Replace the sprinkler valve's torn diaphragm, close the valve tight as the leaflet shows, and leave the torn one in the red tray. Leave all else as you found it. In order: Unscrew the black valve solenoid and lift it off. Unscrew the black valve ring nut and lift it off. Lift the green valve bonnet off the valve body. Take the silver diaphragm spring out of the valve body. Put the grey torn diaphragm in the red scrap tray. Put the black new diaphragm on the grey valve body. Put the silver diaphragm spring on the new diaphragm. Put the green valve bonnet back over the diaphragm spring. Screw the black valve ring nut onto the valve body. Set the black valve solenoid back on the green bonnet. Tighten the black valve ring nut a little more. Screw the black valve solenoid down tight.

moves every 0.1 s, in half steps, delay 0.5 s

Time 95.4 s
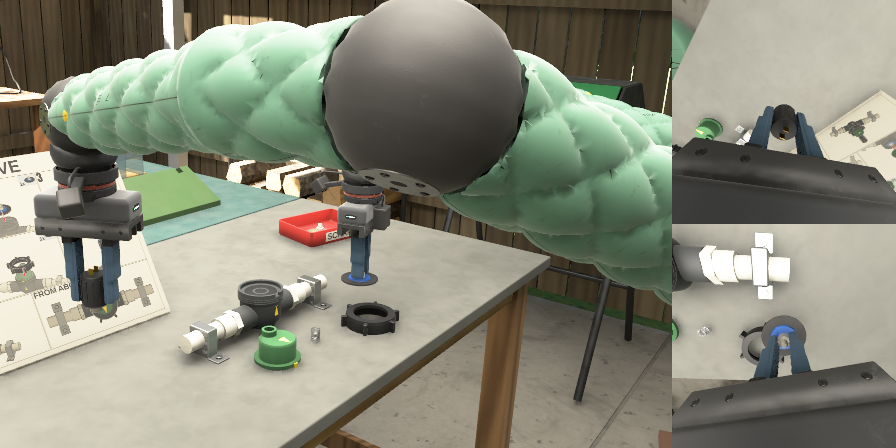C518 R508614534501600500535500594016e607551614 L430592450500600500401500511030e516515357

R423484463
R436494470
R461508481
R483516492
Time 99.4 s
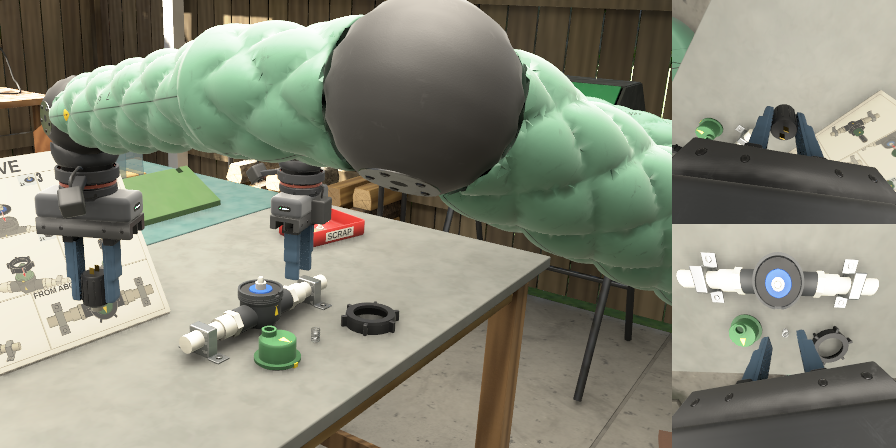C518 R492606507499600500536500593036e587547591 L431591450500600500401500511030e516515357

R504528501e491522493
R504510499e491508489
Re491508489
hold
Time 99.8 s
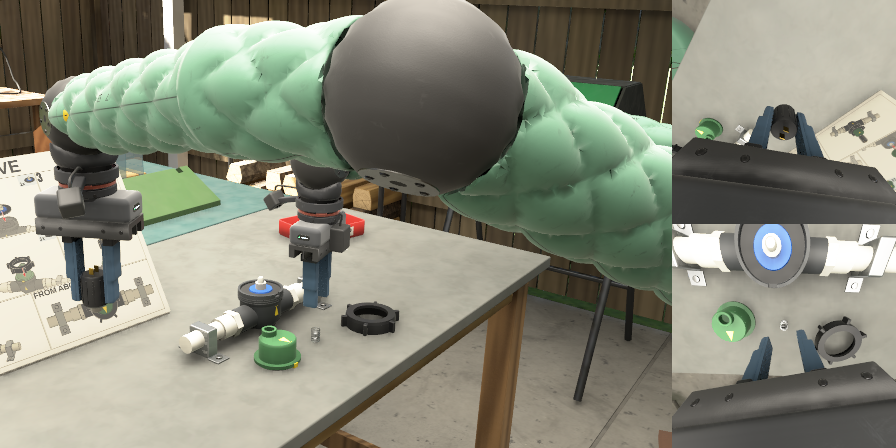C518 R496615505500600500536500593036e588551593 L430592450500600500401500511030e516515357

hold
hold
hold
R502508502
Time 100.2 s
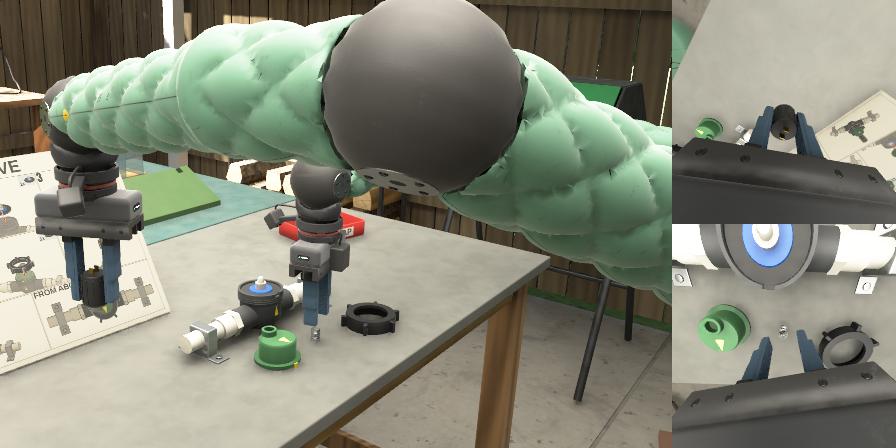C518 R496621505500600500536500593036e587554593 L430592450500600500401500511030e516515357

R502520502500498500500
R502528500
R502528500
R502522500
R502514500
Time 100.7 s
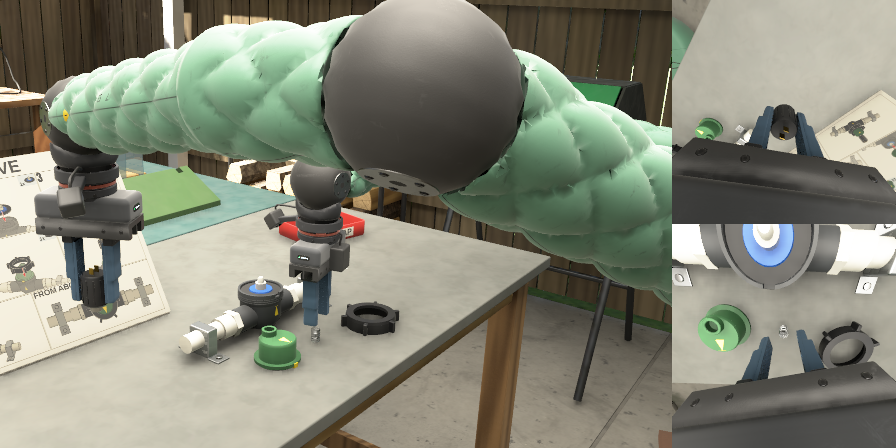C518 R496622505500600500536500593036e587555593 L430591450500600500401500511030e516515357

R502506500
hold
hold
R504496499500500500464
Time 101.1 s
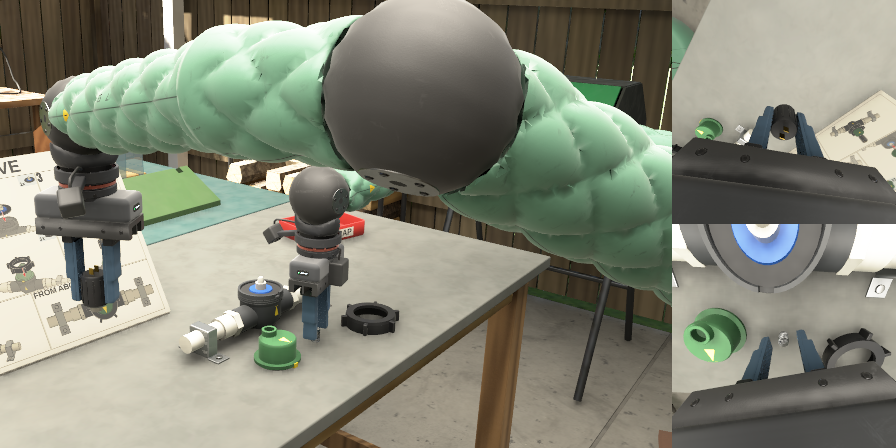C518 R496628505500600500535500594036e586558593 L430592450500600500401500511030e516515357

hold
hold
hold
R502496502
hold
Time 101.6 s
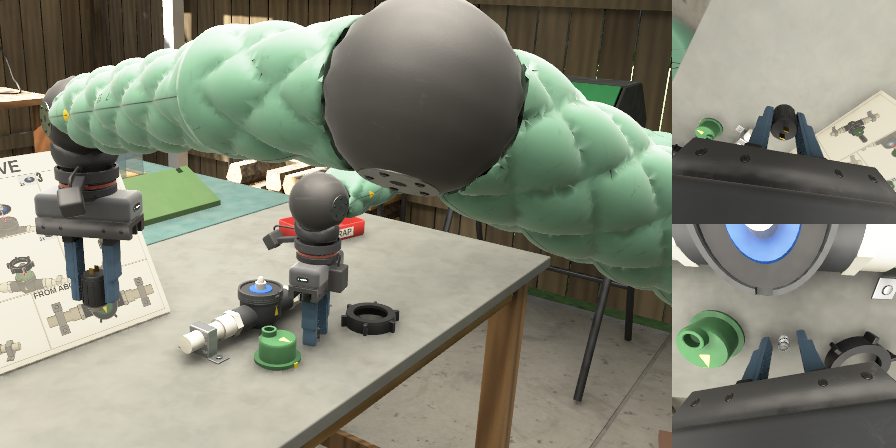C518 R496630505500600500535500594036e586559593 L430591450500600500401500511030e516515357

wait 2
R502480500
R502460500
R502434500
R502418500
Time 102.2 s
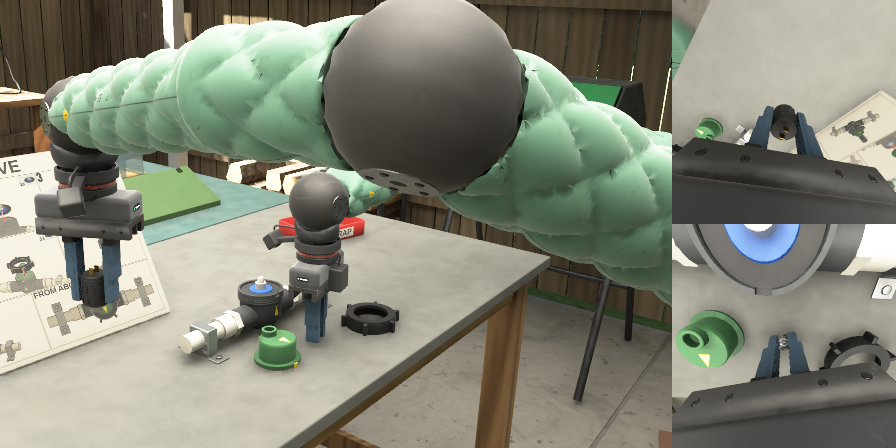C518 R496630505500600500535500594013e586559593 L430591450500600500401500511030e516515357

R495420505
R479430513
R457452526
R432464539
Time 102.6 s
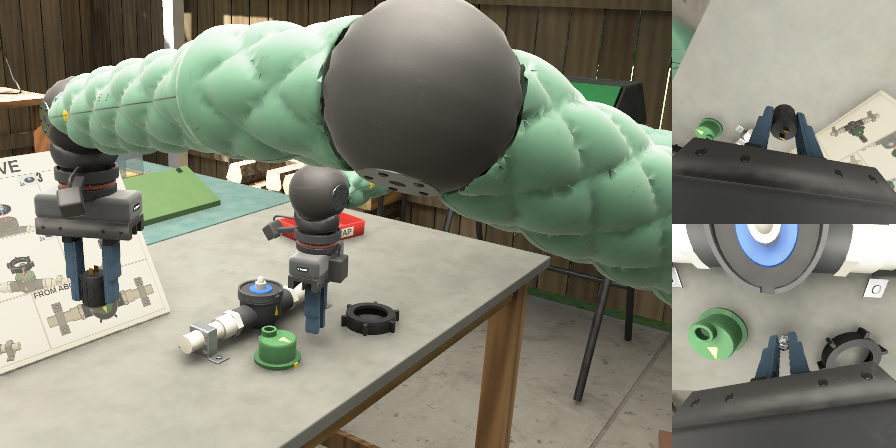C518 R495622505500600500535500594013e587555593 L430592450500600500401500511030e516515357

R427480544
R431490541
R449498531
R472504518
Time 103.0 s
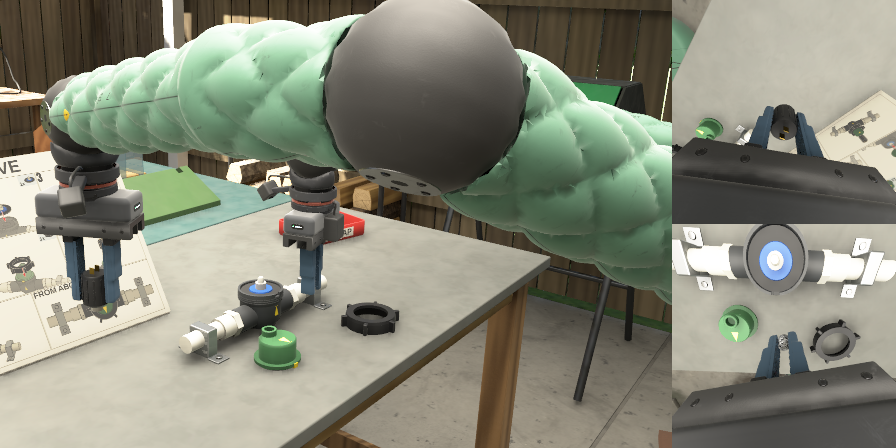C518 R492609507500600500535500594013e587550592 L431591450500600500401500511030e516515357

R489502507
hold
hold
hold
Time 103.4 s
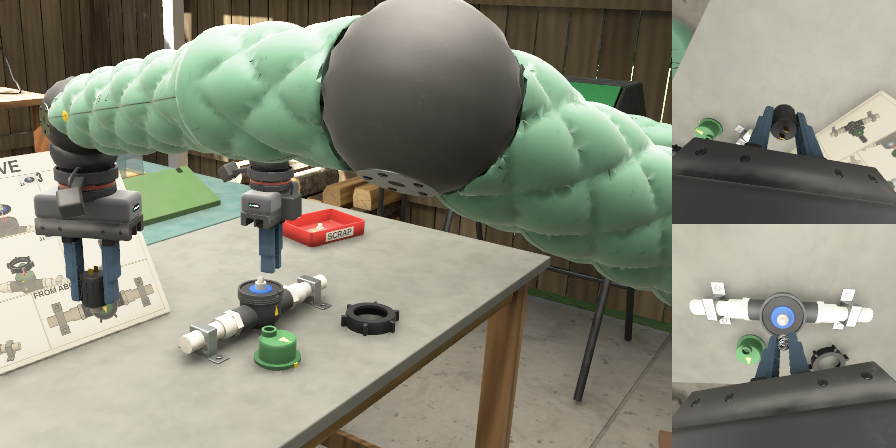C518 R475606516501600500535500594013e582550585 L430592450500600500401500511030e516515357

hold
R502500502
R504504501
R504506499
R504508499
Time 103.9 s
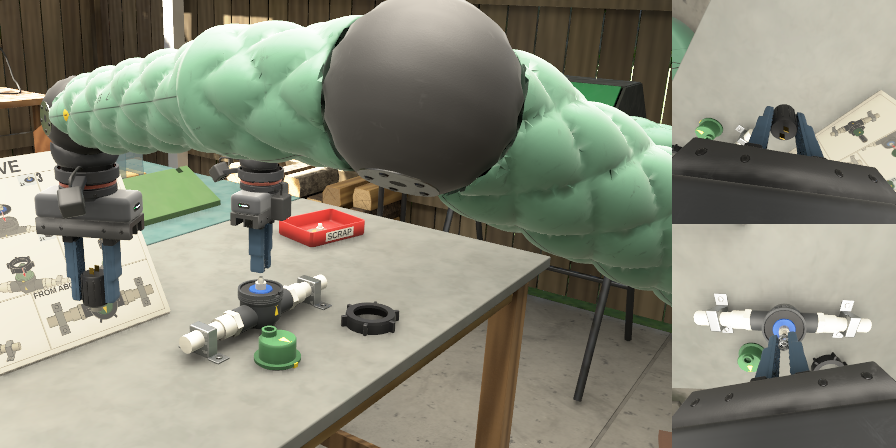C518 R473606517500600500535500594013e582551584 L430591450500600500401500511030e516515357

R502508500
R502508500
R504508499
R504506499
hold
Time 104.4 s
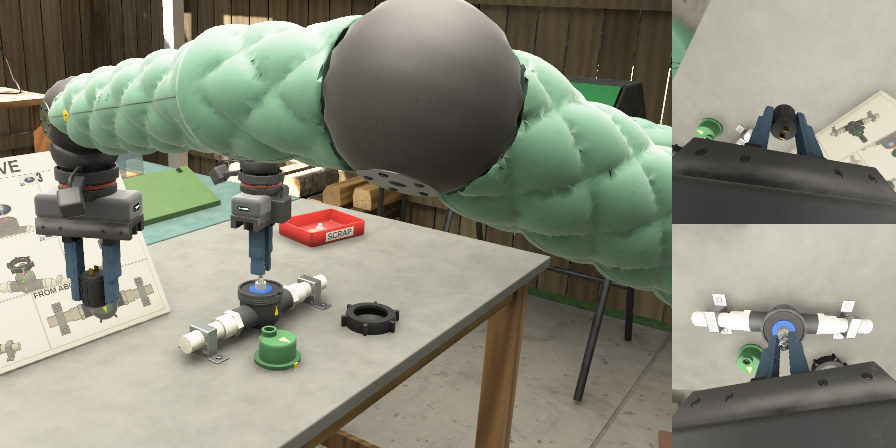C518 R473607517500600500535500594013e582551584 L430592450500600500401500511030e516515357

R502498500500500500514
hold
hold
R504496501
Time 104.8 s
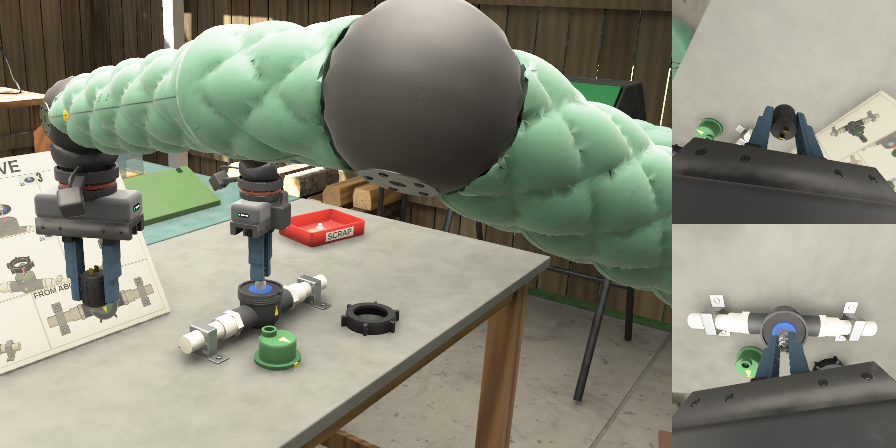C518 R473610517500600500535500594013e582553584 L430592450500600500401500511030e516515357

hold
hold
hold
R502482500e494494485
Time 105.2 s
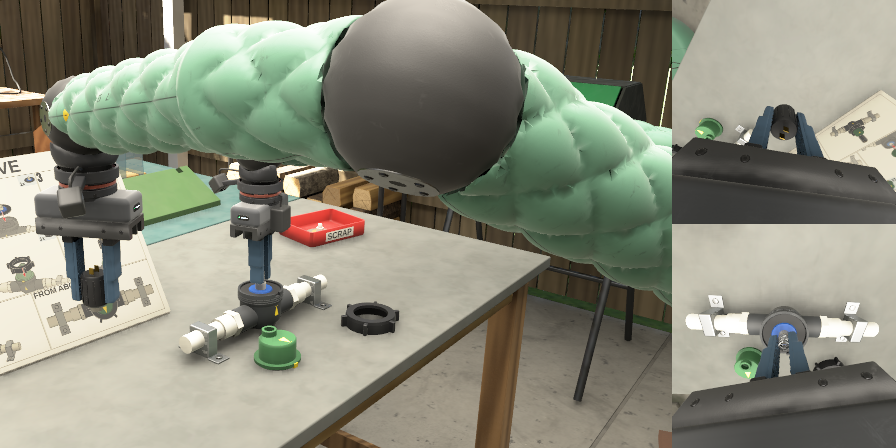C518 R473611517500600500535500594027e581553584 L430591450500600500401500511030e516515357

R503466496e492486481
R508456483e489486477
R514460466500500500540e487496475
R522474439500500500540e482500468
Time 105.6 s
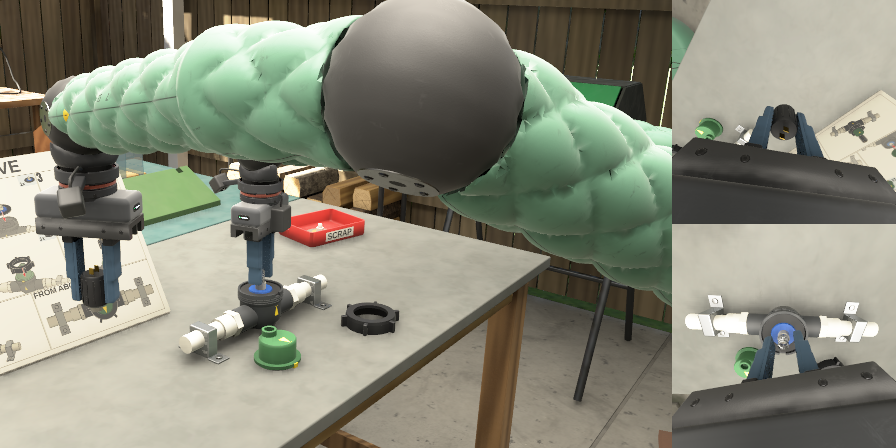C518 R473611517500600500535500594027e582553584 L430591450500600500401500511030e516515357

R528496418500500500540e477504461
R529512410500500500534
R529522412
R525534430
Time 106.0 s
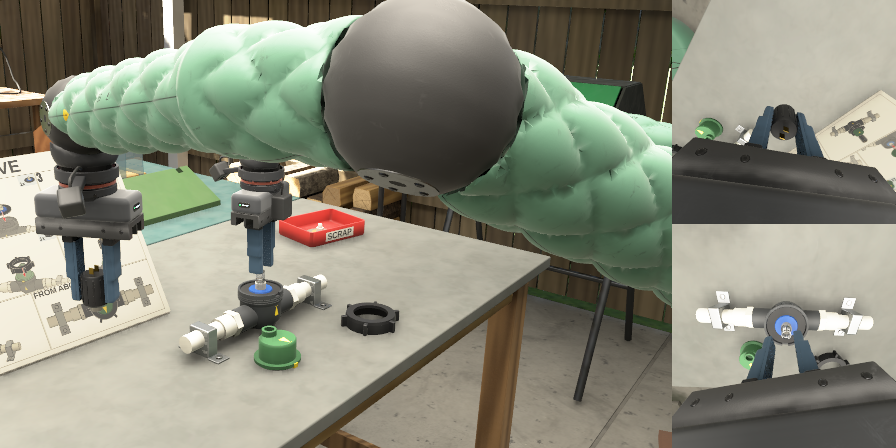C518 R474603513500600500535500594027e582548582 L430591450500600500401500511030e516515357

R520542449
R513538472
R507528489
R502514500
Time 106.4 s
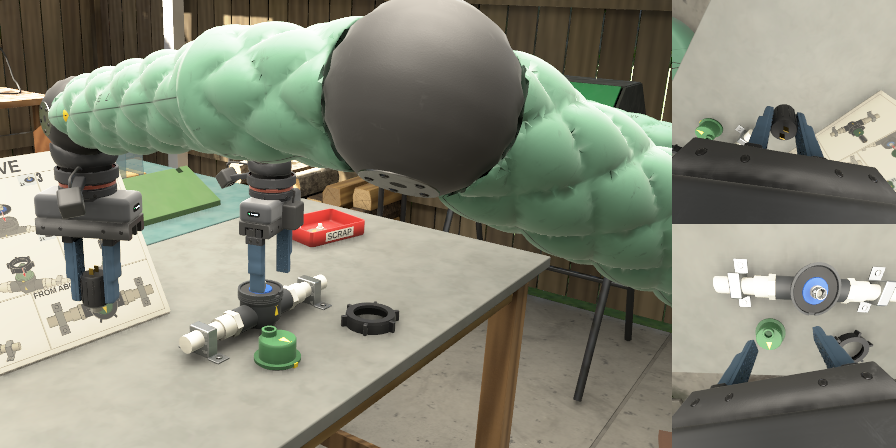C518 R480605495500600500535500593078e578548576 L430592450500600500401500511030e516515357

hold
R504496499
R504496499
hold
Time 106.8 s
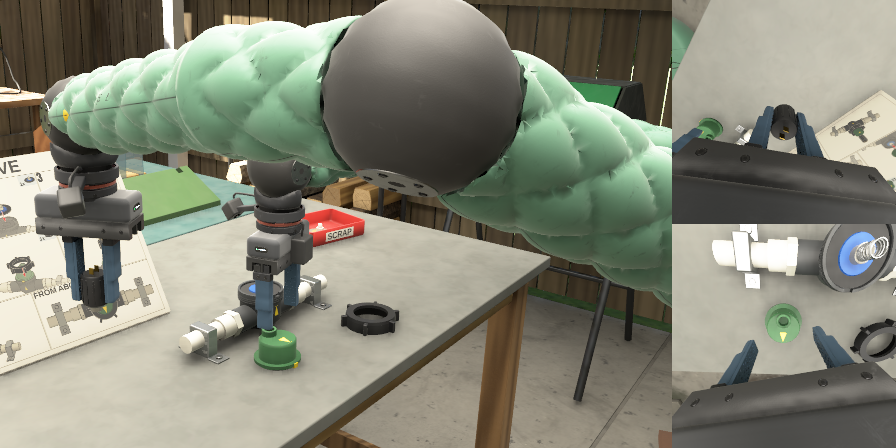C518 R483614488500600500536500593078e576552574 L430592450500600500401500511030e516515357

hold
hold
R502512502
R502528502
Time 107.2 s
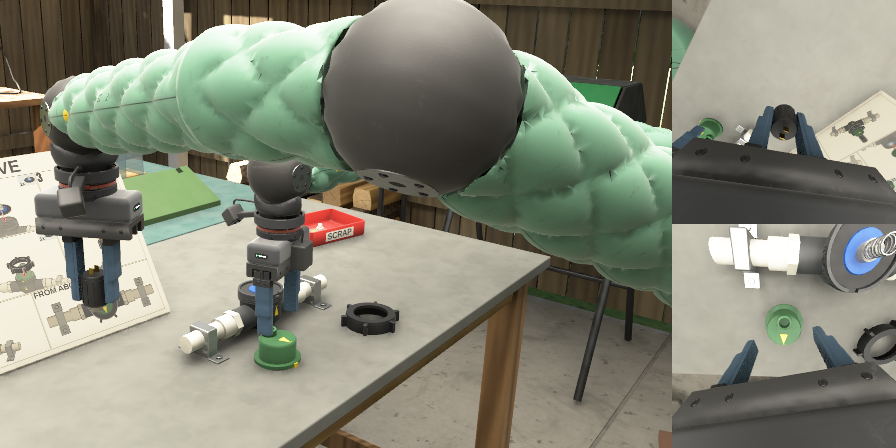C518 R483615487500600500535500594078e576552574 L430591450500600500401500511030e516515357

R502542500
R504542499
R504532499
R502522500
R504510499
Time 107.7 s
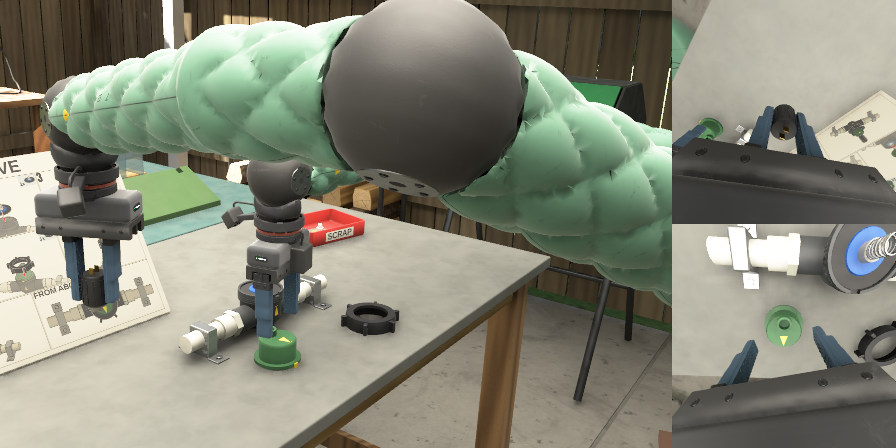C518 R482617488500600500535500594078e576553574 L430591450500600500401500511030e516515357

hold
hold
R502496502500500500462
hold
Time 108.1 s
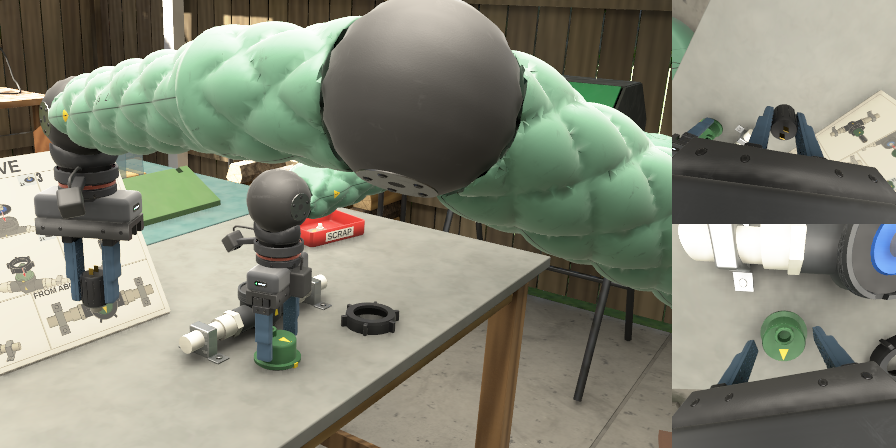C518 R482625488500600500535500594078e575558574 L430592450500600500401500511030e516515357

hold
hold
hold
hold
hold
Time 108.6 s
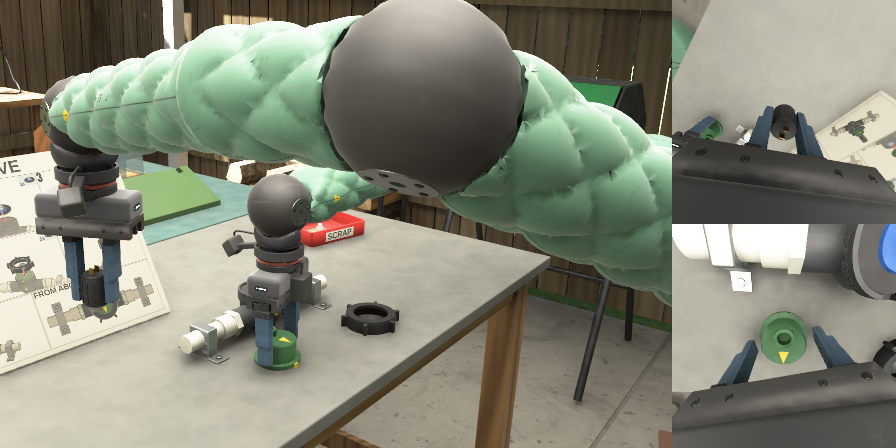C518 R482626488500600500535500594078e575559574 L430591450500600500401500511030e516515357

hold
R502482500
R502462500
R504436499
R504416501
R502410504
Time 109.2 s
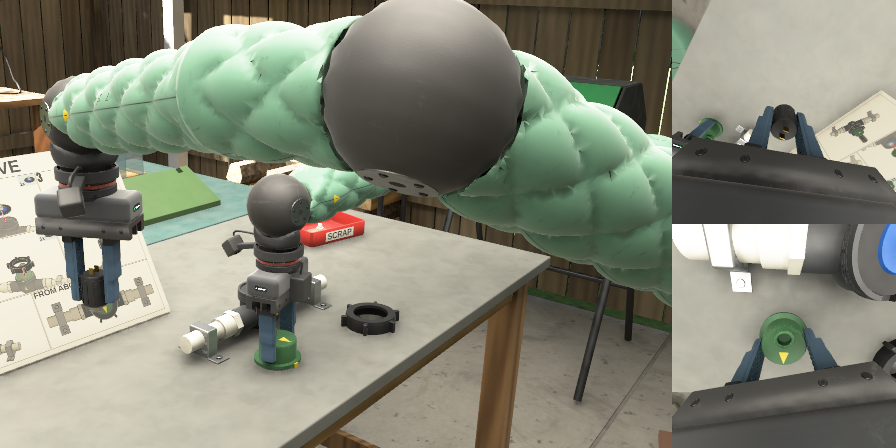C518 R482627488500600500535500594054e575559574 L430592450500600500401500511030e516515357

R499418510
R494440529
R486458550500502500500
R481474575
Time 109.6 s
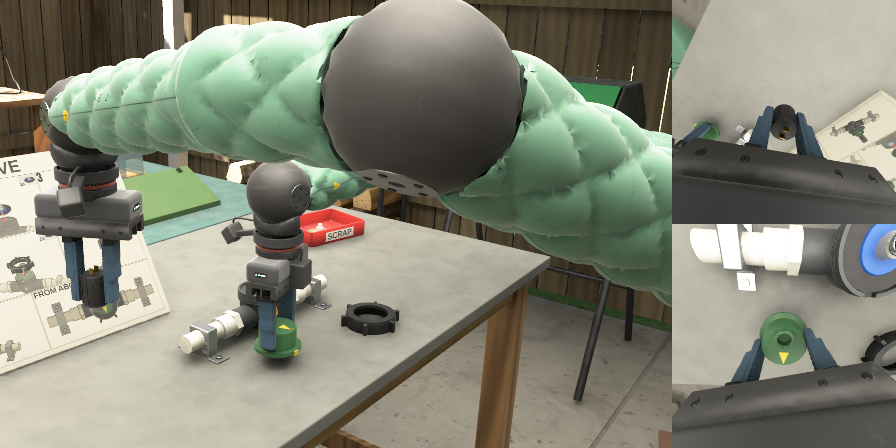C518 R482620488500600500535500594054e576555574 L430592450500600500401500511030e516515357

R477486590
R477492592500502502500
R479496575
R487496556
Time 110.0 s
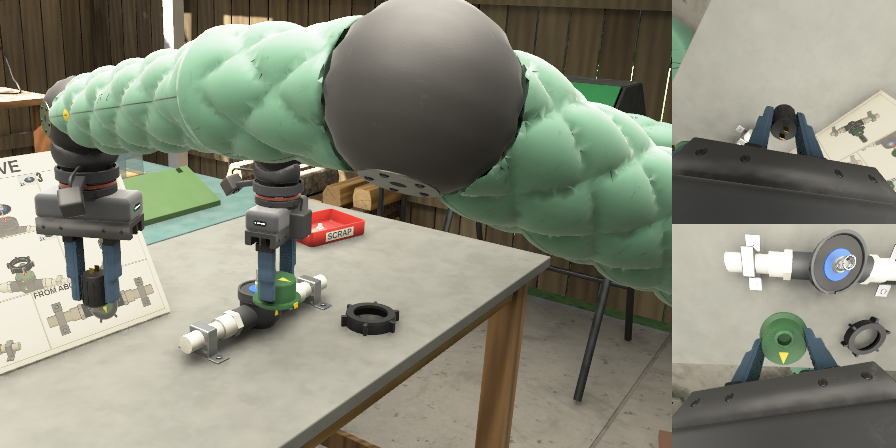C518 R481602492500600500536500593054e578546575 L430591450500600500401500511030e516515357

R492496533
R498496516
hold
hold
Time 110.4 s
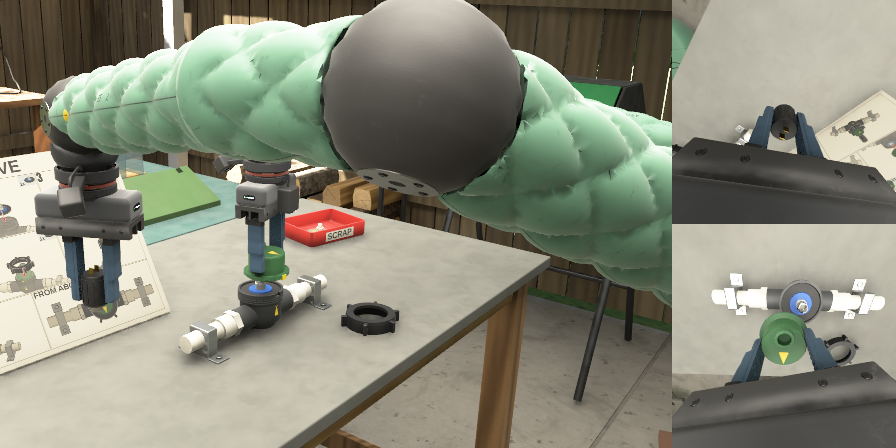C518 R476600508500600500537500593054e581547581 L430592450500600500401500511030e516515357

hold
R504506501e488510485
R504520499500502500500e488518487
R504532499e486526488
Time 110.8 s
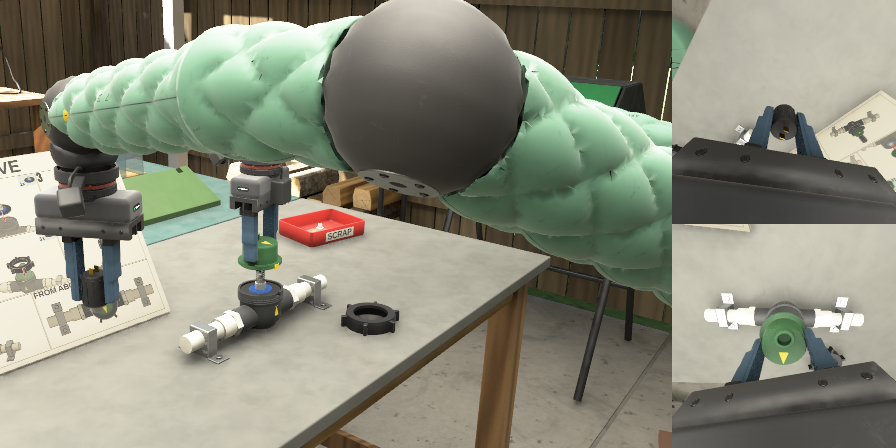C518 R473600517500600500537500593054e582547583 L430592450500600500401500511030e516515357

R504536499
R502528502
R502518500
R504512499
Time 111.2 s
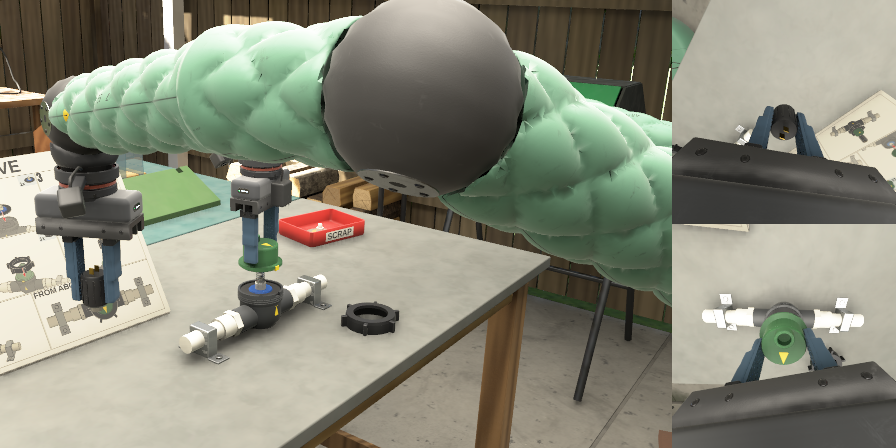C518 R473602517500600500537500593054e582548583 L430591450500600500401500511030e516515357

R504510499
R502506502
hold
hold
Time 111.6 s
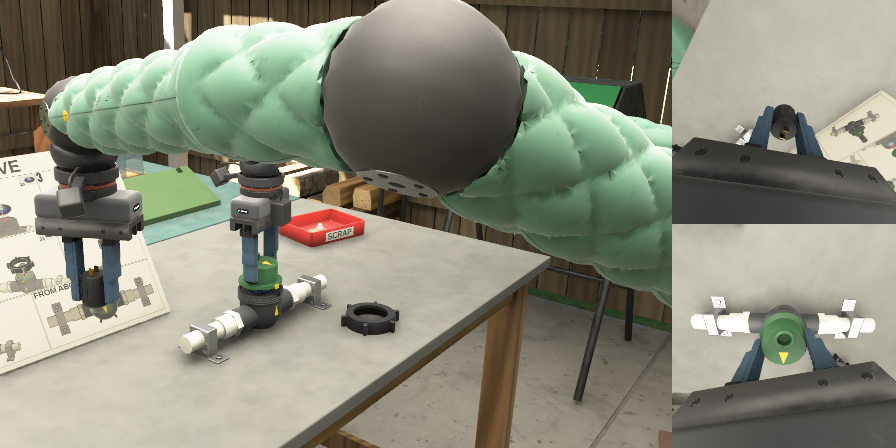C518 R473609517500600500538500593054e582551584 L430592450500600500401500511030e516515357

R504500499500500500514
hold
hold
hold
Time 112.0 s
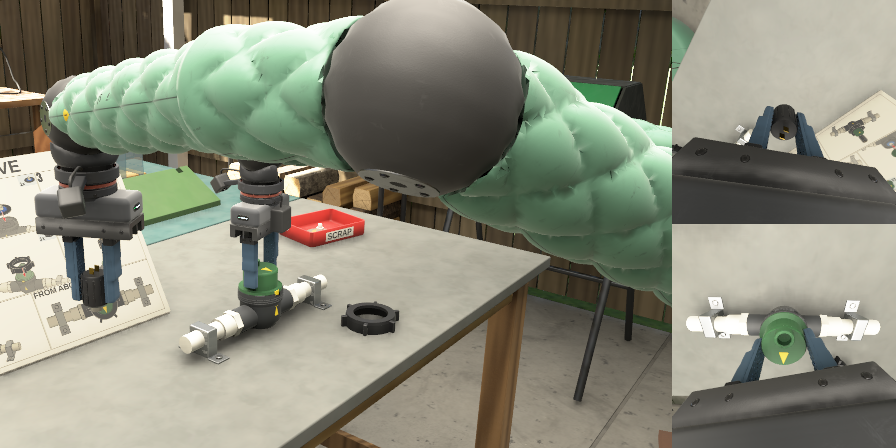C518 R473611517500600500538500593054e582552584 L430591450500600500401500511030e516515357

R502492502
R502480502
R504466499
R510450501
R520442501
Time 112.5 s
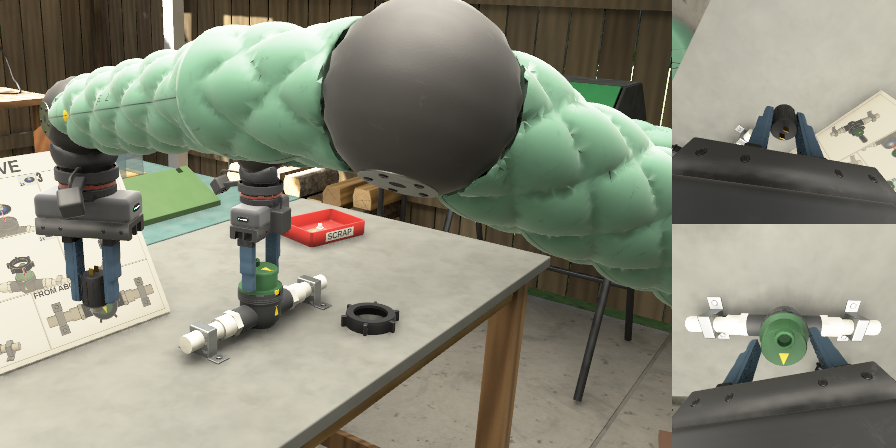C518 R473611517500600500538500593068e582552584 L430592450500600500401500511030e516515357

R543452505500506500500
R567468506500512500538
R586488509500518500500
R598500510498522500500
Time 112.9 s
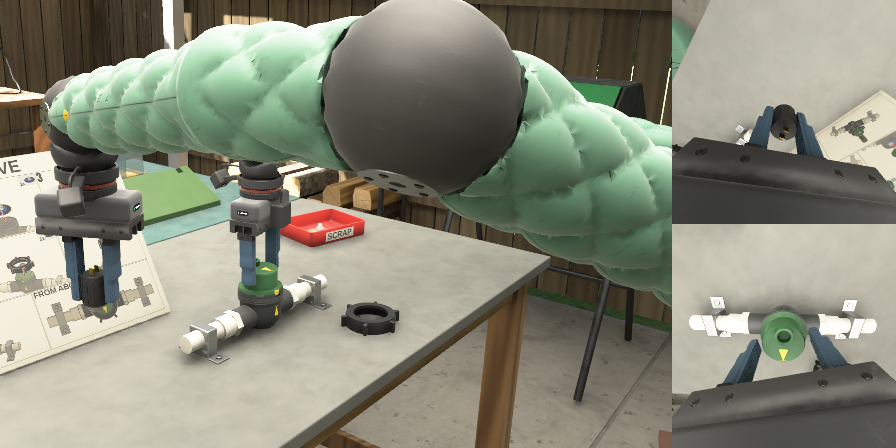C518 R473607517500600500538500593068e582549584 L430592450500600500401500511030e516515357

R608506508498526500500
R608508508500526498500e547496553
R602516507500524498500
R590524507500522498500
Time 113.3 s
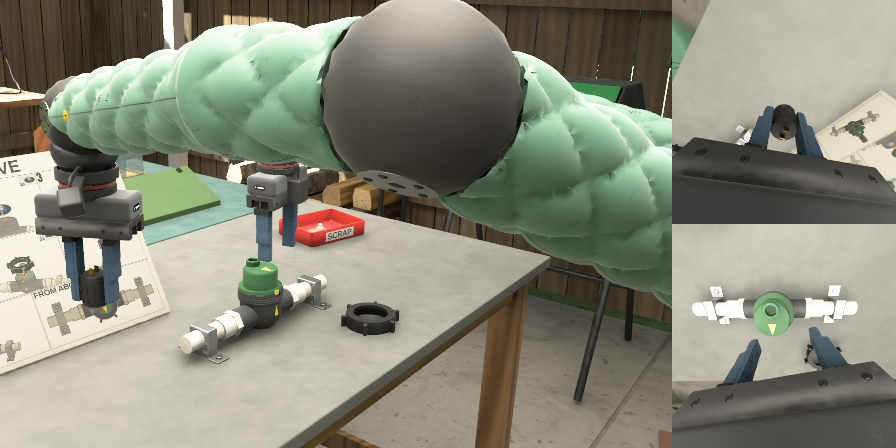C518 R482599518500600500542500591069e587545590 L430592450500600500401500511030e516515357

R567538506500518498500
R541550505500512500500
R520564501
R510568501
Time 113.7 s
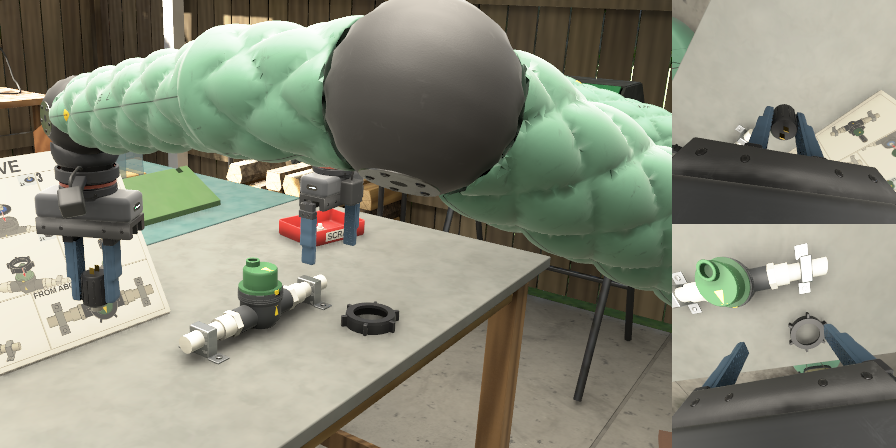C518 R503600520499600500557500582106e599543604 L430591450500600500401500511030e516515357

R504552499
R504532499e489522495
R502514500e491512495
R502502500e494510497
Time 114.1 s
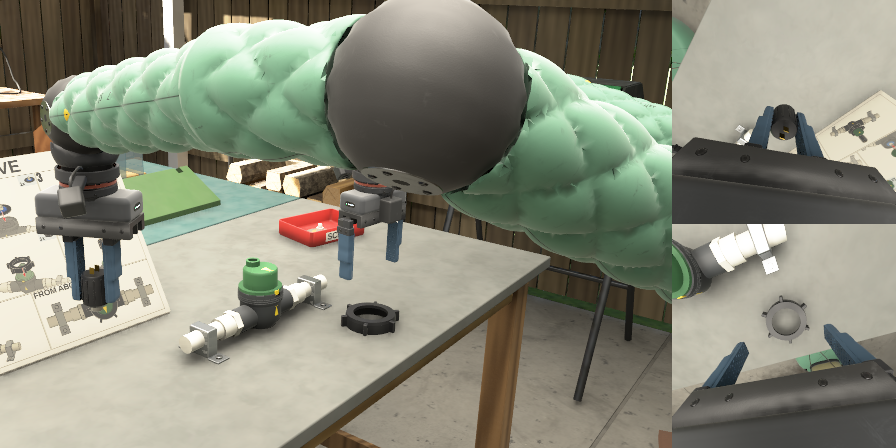C518 R517608521499600500568500574106e606545612 L431591450500600500401500511030e516515357

Re494510497
hold
hold
hold
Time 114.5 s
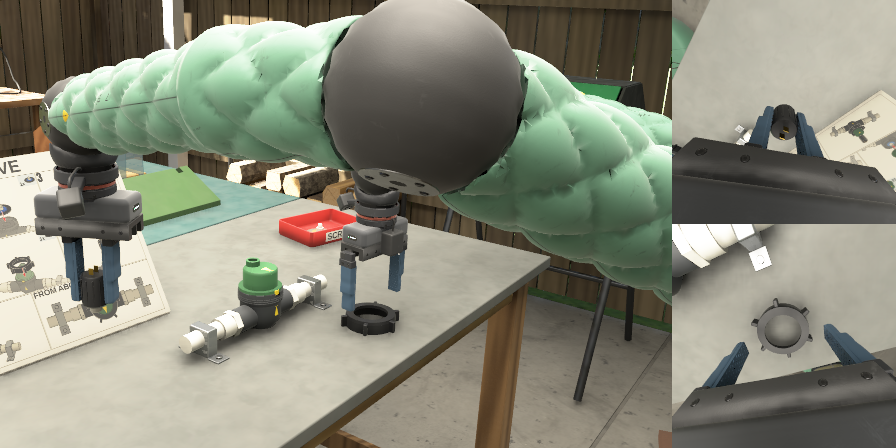C518 R518620522500600500568500573106e605551613 L430592450500600500401500511030e516515357

R502508500
R502520500
R502528500
R502530500
R504524499
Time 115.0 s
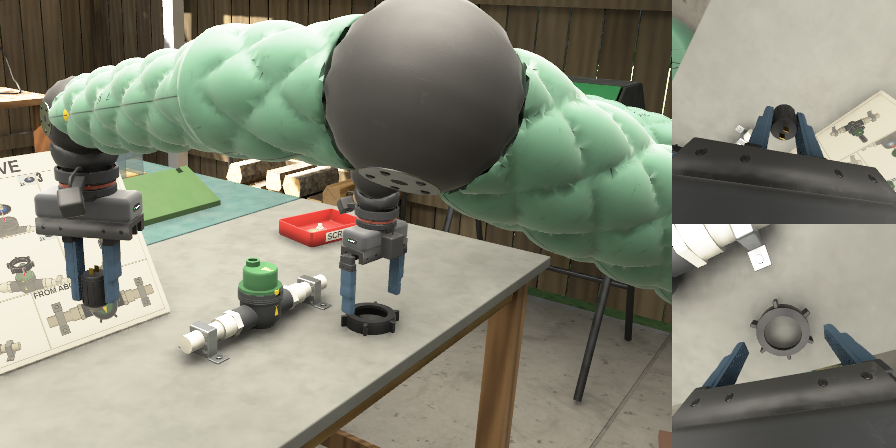C518 R518621522500600500568500573106e605551613 L430592450500600500401500511030e516515357

R504516499
hold
R502500500
R502498500500500500460
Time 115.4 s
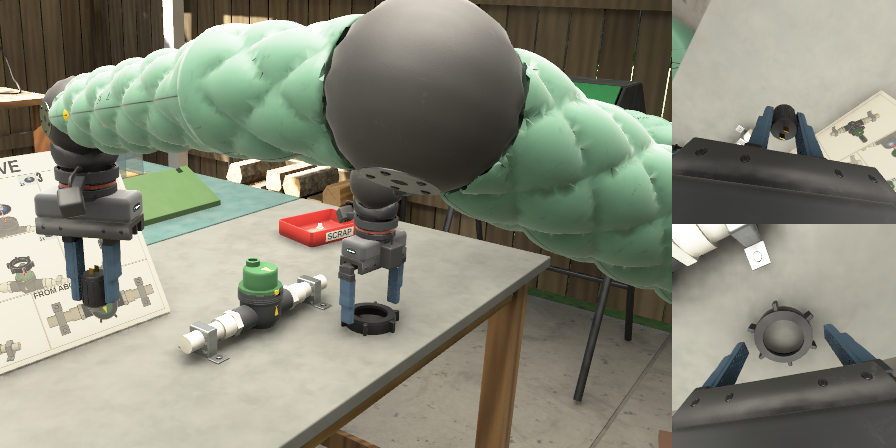C518 R518627521500600500568500573106e604555612 L430592450500600500401500511030e516515357

hold
hold
hold
hold
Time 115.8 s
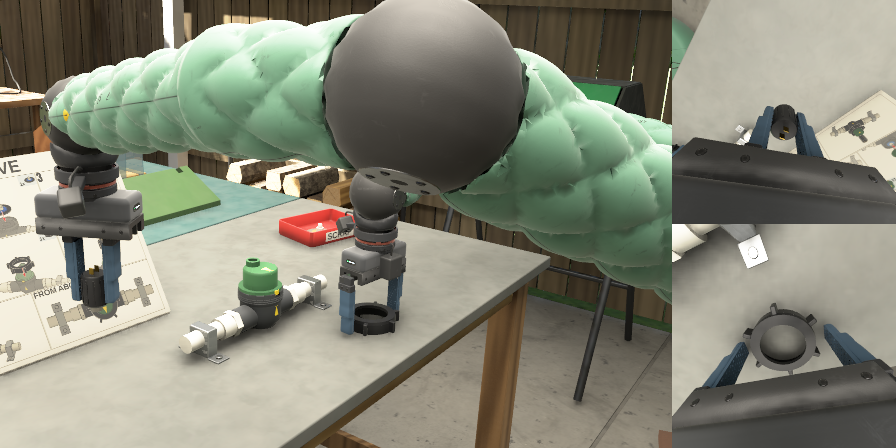C518 R518629521500600500568500573106e604556613 L430591450500600500401500511030e516515357

hold
hold
hold
R502480500
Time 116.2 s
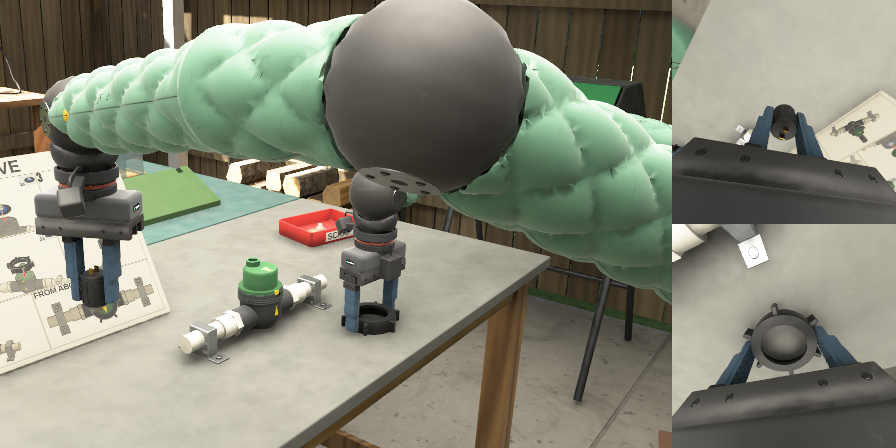C518 R518630521500600500568500573081e604556612 L430592450500600500401500511030e516515357

R502458500
R504428501
R504406501e501458492
R500400500e501456490
R494412499e494464485
R471428498500494500500e481480476
